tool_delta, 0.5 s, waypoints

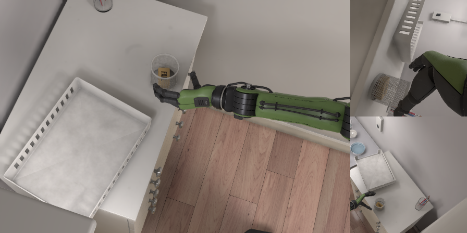R 84 1192 571, -47 43 77, -86 -1 -51, 96, tips 15 -12 123, 21 106 124, 4 106 125, -13 107 122. Camera 1285, 6 93 37, 100 -7 0

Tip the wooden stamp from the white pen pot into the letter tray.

R504499542504494501500
